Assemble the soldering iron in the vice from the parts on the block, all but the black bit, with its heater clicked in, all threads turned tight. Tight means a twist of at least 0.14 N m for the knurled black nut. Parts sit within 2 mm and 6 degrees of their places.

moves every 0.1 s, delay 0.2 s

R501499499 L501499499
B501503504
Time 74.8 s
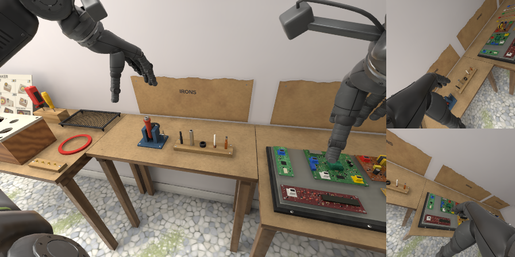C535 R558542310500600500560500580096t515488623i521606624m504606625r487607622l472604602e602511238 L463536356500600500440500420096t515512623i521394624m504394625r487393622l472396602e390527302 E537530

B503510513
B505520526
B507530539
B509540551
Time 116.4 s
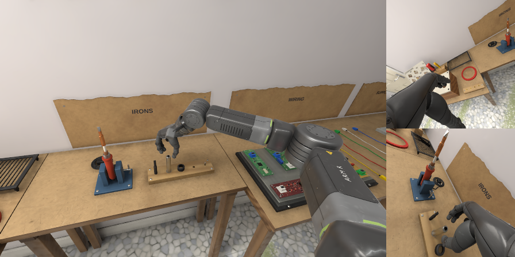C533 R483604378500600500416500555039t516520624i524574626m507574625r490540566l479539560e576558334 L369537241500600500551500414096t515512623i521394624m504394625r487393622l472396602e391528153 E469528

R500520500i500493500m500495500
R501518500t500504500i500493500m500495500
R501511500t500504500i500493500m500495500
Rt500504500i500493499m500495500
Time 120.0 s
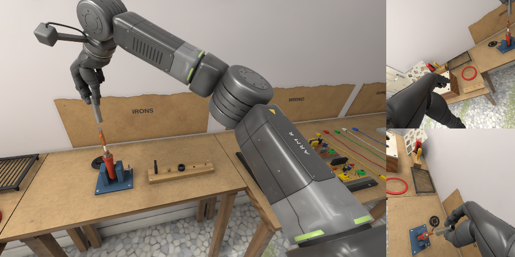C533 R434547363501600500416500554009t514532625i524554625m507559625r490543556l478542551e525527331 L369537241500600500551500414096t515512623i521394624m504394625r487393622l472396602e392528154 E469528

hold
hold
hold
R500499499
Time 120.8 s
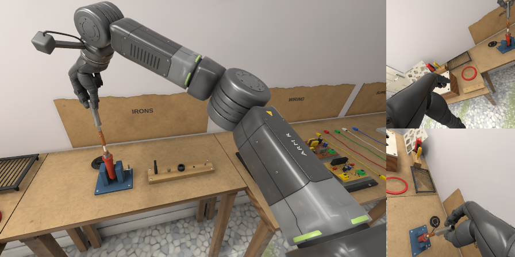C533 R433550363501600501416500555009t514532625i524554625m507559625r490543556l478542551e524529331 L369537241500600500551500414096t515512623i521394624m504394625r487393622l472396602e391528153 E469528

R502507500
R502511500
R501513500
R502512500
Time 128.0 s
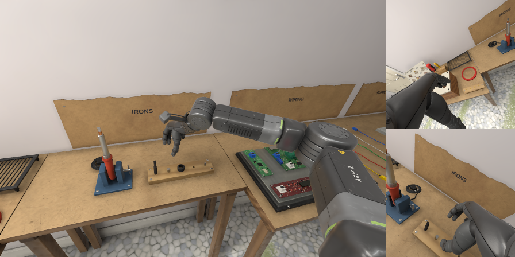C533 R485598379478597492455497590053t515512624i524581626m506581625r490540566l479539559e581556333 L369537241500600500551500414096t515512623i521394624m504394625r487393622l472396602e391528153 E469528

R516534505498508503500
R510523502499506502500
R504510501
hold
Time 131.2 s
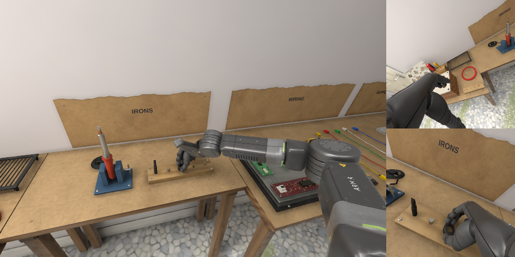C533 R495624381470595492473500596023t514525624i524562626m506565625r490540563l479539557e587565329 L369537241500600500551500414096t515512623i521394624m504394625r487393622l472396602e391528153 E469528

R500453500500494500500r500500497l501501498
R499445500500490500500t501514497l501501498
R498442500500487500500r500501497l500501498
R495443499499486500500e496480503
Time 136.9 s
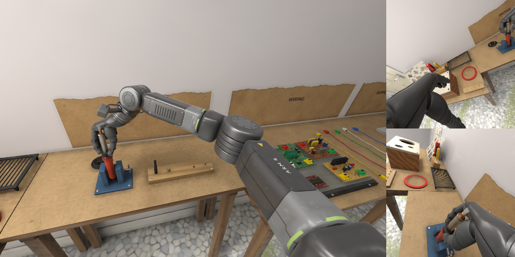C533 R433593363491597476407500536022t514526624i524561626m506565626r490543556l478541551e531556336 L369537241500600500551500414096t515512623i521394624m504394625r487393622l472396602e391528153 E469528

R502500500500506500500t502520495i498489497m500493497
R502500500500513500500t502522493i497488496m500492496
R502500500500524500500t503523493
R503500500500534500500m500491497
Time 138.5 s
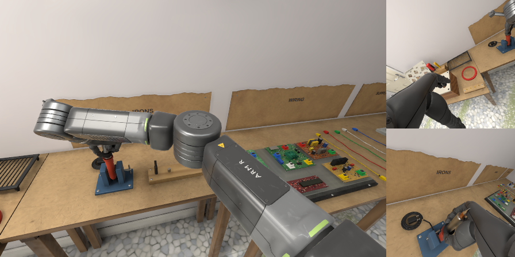C533 R433594364480597516562500579021t514527624i524561626m507565626r490543556l478541551e506549326 L369537241500600500551500414096t515512623i521394624m504394625r487393622l472396602e392528154 E469528

R502499499499506500500
R502499499500504500500
R502499499500503500500
R502500499500503500500
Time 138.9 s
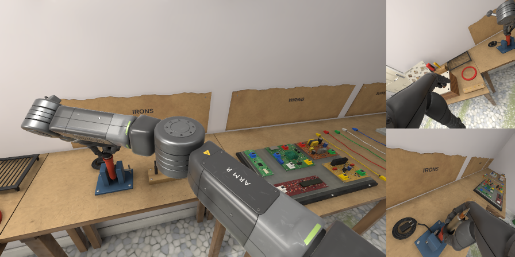C533 R434594364484597520579501561022t514526624i524561626m507565626r490543556l478541551e498550320 L369537241500600500551500414096t515512623i521394624m504394625r487393622l472396602e392528154 E469528

R502499499500502500500
hold
hold
R502499499500500500500
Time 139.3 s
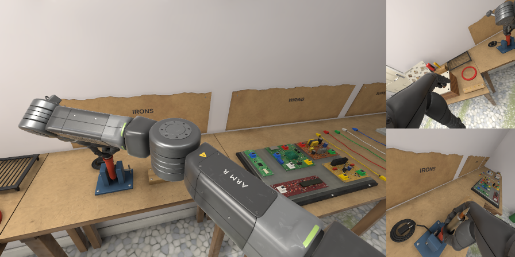C533 R434594364485597521582500557022t515526624i524561626m507565626r490543556l478541551e496550318 L369537241500600500551500414096t515512623i521394624m504394625r487393622l472396602e392528154 E469528

hold
hold
hold
R502499500499496501500t503520495i498490497m499493498
R502499500499491501500t501508498i499496499m500497499
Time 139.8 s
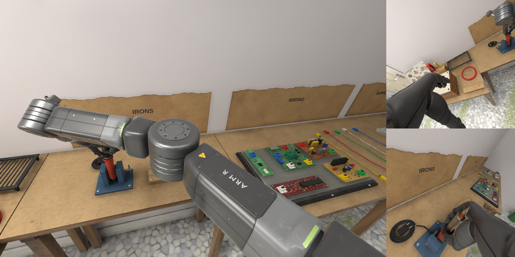C533 R434594364486597522583499556022t515526624i524561626m507565626r490543556l478541551e495550318 L369537241500600500551500414096t515512623i521394624m504394625r487393622l472396602e392528154 E469528

R502500500500481501500t500499500i500501500m500501500
R502501500501472502500i500501500
R503501500502460504500t499499500i500501500m500502500
R503501500502452505500t499498500i500502500m500503500e560500532
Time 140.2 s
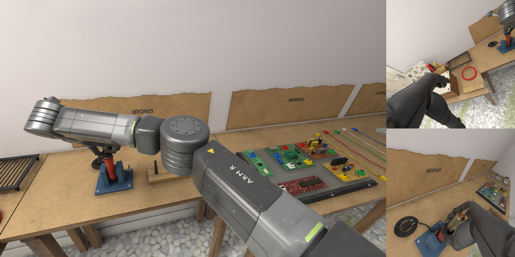C533 R434594364483597520575500566023t515525624i524562626m507565626r490543556l478541551e500550322 L369537241500600500551500414096t515512623i521394624m504394625r487393622l472396602e392528154 E469528

R504501500502447506500t499496500i500505500m500505500
R503501501501447506500t499495500i500510499m500505500r500499502l501498503
R502500501500447505500t500497499i500507499r500498506l501498505e554509514
R501499502499448504500t500501500r500499504l500499504
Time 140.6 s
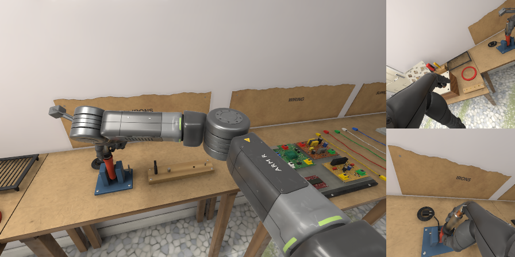C533 R434595364467594504514500599031t515521625i524566626m507570626r490543556l478541551e523551334 L369537241500600500551500414096t515512623i521394624m504394625r487393622l472396602e391528154 E469528

R500498502499454503500r500499506l500500502e526502504
R500498503500459503500r500499505l500500502
R499496503500461502500
R499498503500462501500
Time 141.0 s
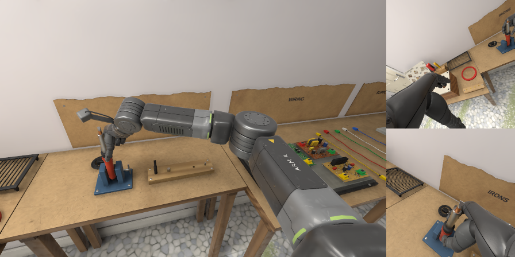C533 R434595363470593480448501585036t515521624i524572625m507572626r490541562l478540555e539554338 L369537241500600500551500414096t515512623i521394624m504394625r487393622l472396602e391528153 E469528

R499498502500464501500r500500501l501500502
R500499501500471501500
R500499500500479501500
R500498499501489501500l500500502
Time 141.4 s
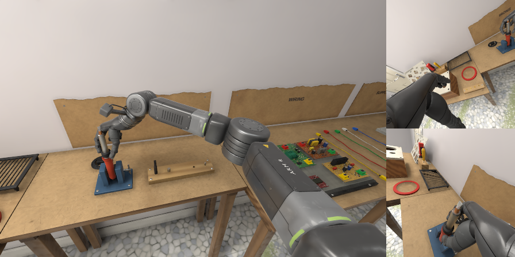C533 R434595364482593467413501548036t515521625i524572625m507572626r490540565l479539558e536558337 L369537241500600500551500414096t515512623i521394624m504394625r487393622l472396602e391528153 E469528

Rl500500501
hold
R502499500500500500500
hold
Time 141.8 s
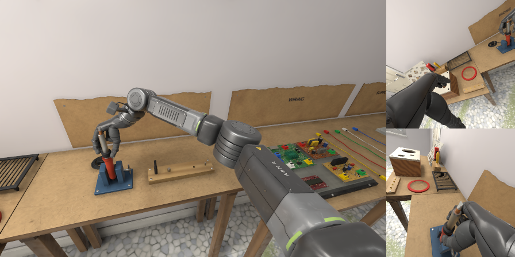C533 R433594364486593465407500536036t515521625i524572625m507572626r490540566l478539559e531559336 L369537241500600500551500414096t515512623i521394624m504394625r487393622l472396602e391528153 E469528

hold
hold
hold
R501499500
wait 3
R501499500500502500500t500506500i500495500m500494500
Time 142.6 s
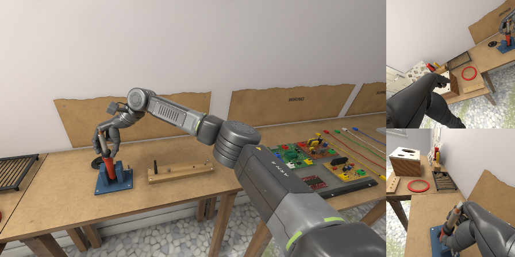C533 R433595364487593465407500536036t515521625i524572625m507572626r490540566l478539559e531560336 L369537241500600500551500414096t515512623i521394624m504394625r487393622l472396602e391528153 E469528

R501499500500503500500
R502499500500505500500t500506500i500495500m500494499
R502499499500508500500t500500499i500495500m500494499
R502499499500514500500i500495500m500498499e515493503
R503499499500521500500t500503499i499500500
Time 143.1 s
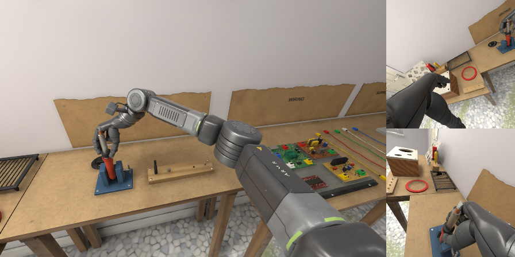C533 R433595364486593465408500538027t515525625i524568625m507567626r490540566l478539559e532559336 L369537241500600500551500414096t515512623i521394624m504394625r487393622l472396602e391528153 E469528

R504499499500529500500t501512498i499498499m499496498r500500499l500500499
R504499498500534500500t502519496i499495498m499492497r500500497l501500497e515489502
R503498497500538500500t503521494i499490497m499490496e507489501
R502499497500540500500m499489496r500500497
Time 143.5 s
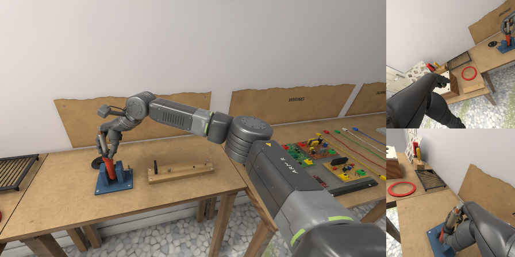C533 R434595364477593471422500563025t514526624i524566626m507566625r490540566l478539559e539556338 L369537241500600500551500414096t515512623i521394624m504394625r487393622l472396602e391528153 E469528

R501499497500543500500r500500497l501501498
R501498497500546500500l501500498
R500498497500552500500i498490497r500500497l500500498e459493491
R500498497500557500500l500500498
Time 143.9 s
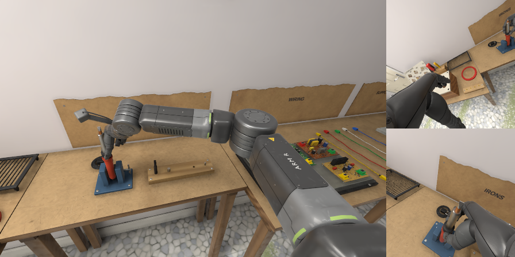C533 R434595363465593488467500595022t515529624i524566625m506566625r490540562l479540556e538552338 L369537241500600500551500414096t515512623i521394624m504394625r487393622l472396602e391528153 E469528

R500498497500555500500r500501497l500500498e442496480
R499498497500549500500
R499498498500542500500r500501498l500501498
R500498498500533500500
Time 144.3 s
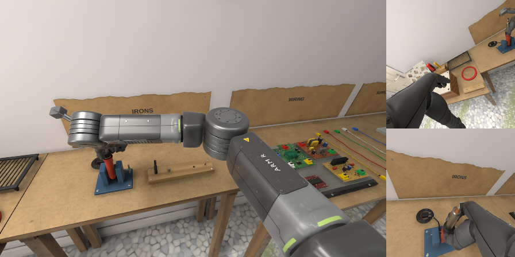C533 R433595363465593511531500595022t514528624i524565625m506565625r490540560l479540554e519550333 L369537241500600500551500414096t515512623i521394624m504394625r487393622l472396602e391528154 E469528

R501498499500520500500
R501499499500510500500r500501499l500501499
R501498499500506500500
R501498500500504500500
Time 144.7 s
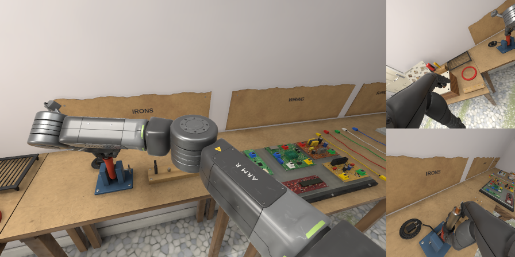C533 R434595363476593529576500565022t514528624i524565625m505565625r490541557l478541552e504551325 L369537241500600500551500414096t515512623i521394624m504394625r487393622l472396602e392527154 E469528

R501498500500504500500r499501499
R501498499500504500500
hold
hold
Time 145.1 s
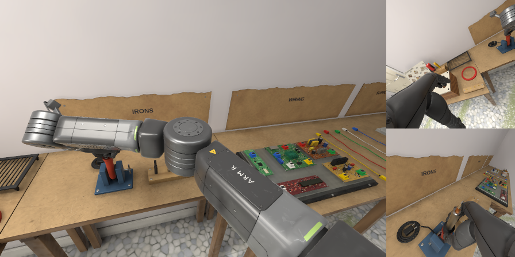C533 R433595363478593530580500560022t514528624i524565625m505565625r490542556l478541551e501552323 L369537241500600500551500414096t515512623i521394624m504394625r487393622l472396602e392527154 E469528

hold
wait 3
R501497500500497500500t502514496i499493498m500493497
R502497500500493500500t501504499i500498499m500498499
R502498500500483501500t500499500i500501500m500501500e521495514
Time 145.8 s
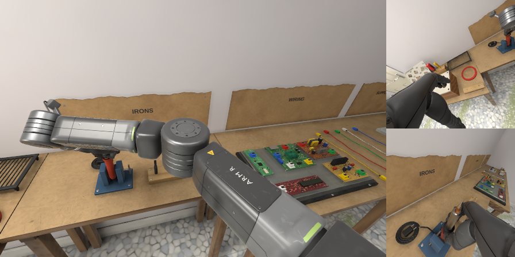C533 R433595363479593531582500557022t514528624i524565625m505565625r490543556l478542551e500552322 L369537241500600500551500414096t515512623i521394624m504394625r487393622l472396602e391528153 E469528

R503498501500473501500t500499500i500501500m500501500
R503498502500461500500t500498500i500501500m500501500
R503499503499452500500t500498500i500502500m500502500e553498525
R503499503499448500500t500496500i500504500m500504500
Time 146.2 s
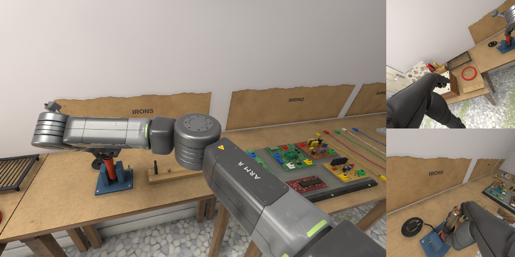C533 R433595363474593527571500570025t514527624i524567625m505567625r490543556l478542551e509551327 L369537241500600500551500414096t515512623i521394624m504394625r487393622l472396602e392528154 E469528

R503499502500447500500m500504500
R502501502500447500500t500498500m500502500e546505512
R501500503499448501500r500500503l500499504e537501507
R501498504499455501500m501500500r500499504l500499503
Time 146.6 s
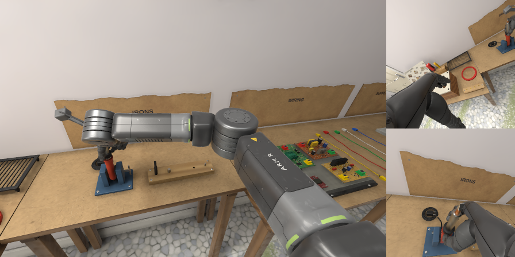C533 R433595364463593501503500600033t514523624i524570625m505571625r490543556l478542551e530551336 L369537242500600500551500414096t515512623i521394624m504394625r487393622l472396602e391528154 E469528

R500497503500460501500t501500500r500498507l501498506
R499500502500463501500i500501500r500499504l501499503
R499499503500463501500r500501503l500500503
R500499502500464500500r500500502l500500502
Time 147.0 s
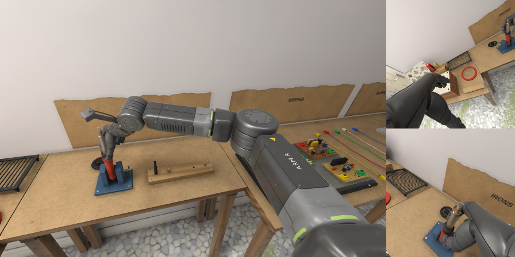C533 R433595364470593478442501581034t514522624i524571625m506572625r490541560l478540555e540553338 L369537241500600500551500414096t515512623i521394624m504394625r487393622l472396602e391528154 E469528

R500499500500470501500
R500499499500479501500r500500502
R501499499500489501500r500500502l501500501
hold
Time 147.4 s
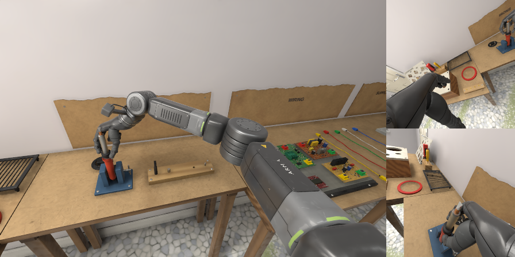C533 R433595364483593466411500545035t515522624i524572625m506572625r490541564l478540558e534558337 L369537241500600500551500414096t515512623i521394624m504394625r487393622l472396602e391528153 E469528

Rr500499501l501500501
hold
hold
hold
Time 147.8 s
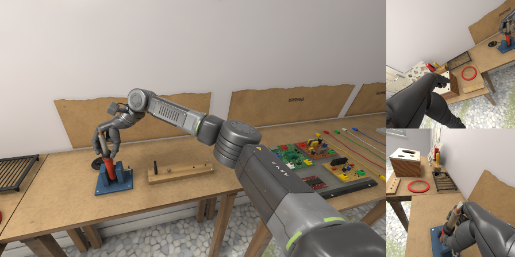C533 R433595364486592465407500536035t515522624i524572625m506572625r490541566l479539559e531559336 L369537241500600500551500414096t515512623i521394624m504394625r487393622l472396602e391528154 E469528

R501500500
R501500501
hold
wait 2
R502499500500501499500t500504500i500495500m500495500
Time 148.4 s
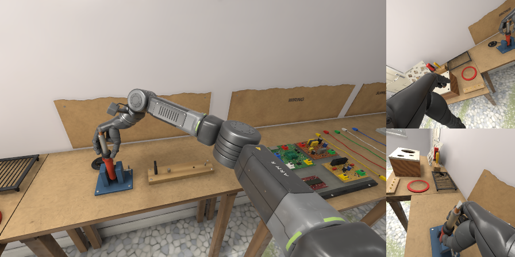C533 R433595364486592465407500536035t515522624i524572625m506572625r490540566l479539559e531559336 L369537241500600500551500414096t515512623i521394624m504394625r487393622l472396602e391528154 E469528

R502499500500503500500
R502498499501505500500t500504500i500495500m500495500
R502499499500508500500t500504500i500495500m500495500e510495503
R502499499500514500500t500499500i500495500m500497500
R503499499500521500500t501506498i499497499m500497498
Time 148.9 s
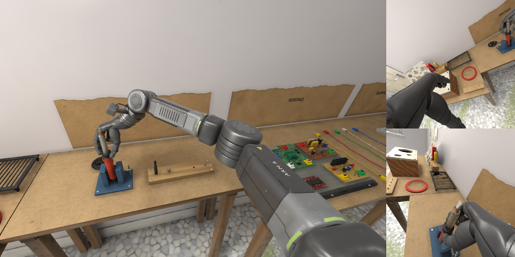C533 R433595364485593466408500540027t515525624i524567625m506567626r490540566l479539559e532559337 L369537241500600500551500414096t515512623i521394624m504394625r487393622l472396602e391528154 E469528

R503499498500528500500t502514496i499495498m500494497r500500497l500500497
R504499498500533500500t502520494i498493497m499491496
R503498498500536500500i499492498r500500497l501500497e508487500
R502498498500539500500t502518495i498491497m499490496r500500497l501501498
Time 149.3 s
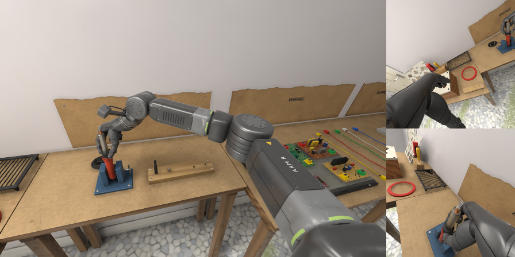C533 R434595364477593471422500563024t515527624i524565625m506566625r490540565l479539559e539555338 L369537241500600500551500414096t515512623i521394624m504394625r487393622l472396602e391528153 E469528

R502498498500541500500l501501498
R502499497500544501500r500500497l500500498
R501499497500550501500i499491498r500500497l500500498e463493493
R501498496500555500500
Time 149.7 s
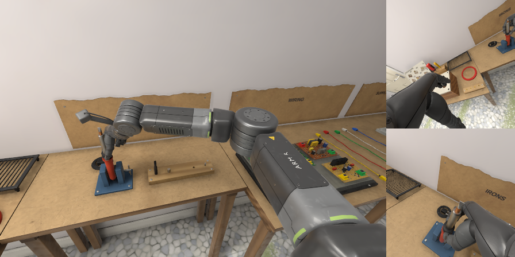C533 R433596364467593484458500591022t515528624i524565625m506565625r490540562l479540556e538551338 L369537241500600500551500414096t515512623i521394624m504394625r487393622l472396602e391528154 E469528

R500498497500555500500m500491497r500501497l500501498e441495481
R499498497500551500500
R500498497500543500500
R500499498500535500500r500501499l500501499
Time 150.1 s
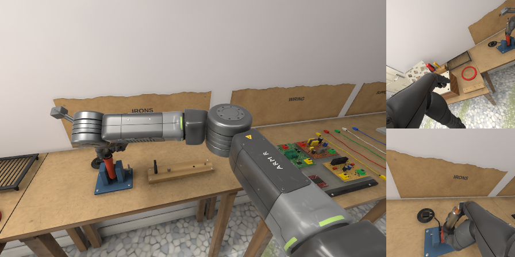C533 R434595363465593514537500593022t515528624i524565625m505565625r490540559l478540553e521548333 L369537241500600500551500414096t515512623i521394624m504394625r487393622l472396602e391527154 E469528

R500498499500524500500
R501498499500517500500
R501499499499509500500r500501499
hold
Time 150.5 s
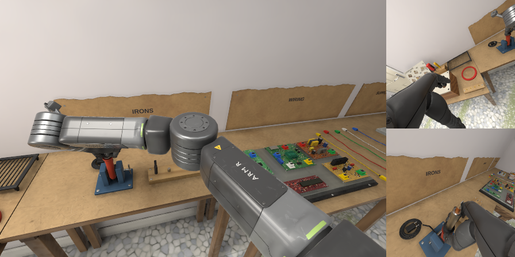C533 R434595363476593529577500564022t514528624i524565625m506565625r490542557l478542551e504550324 L369537241500600500551500414096t515512623i521394624m504394625r487393622l472396602e392527154 E469528

R502498500500500500500
hold
Rt503515496i499493498m500493497
R502498500500497500500t501506499i500498499m500497499
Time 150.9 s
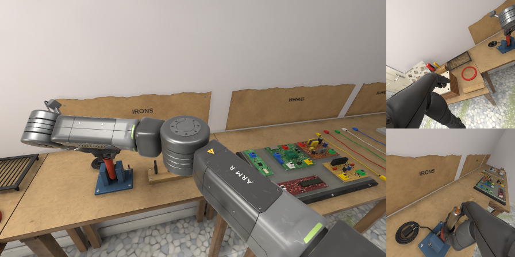C533 R434595363479593530582500557022t514528624i524565625m506565625r490543556l478542551e501550322 L369537241500600500551500414096t515512623i521394624m504394625r487393622l472396602e392527154 E469528

R502498500500493500500t500499500i500501500m500501500
R502498500500484501500t500499500i500501500m500501500e520495513
R503499501500474501500t500499500i500502500m500502500
R503499502500462500500t500498500i500502500m500502500
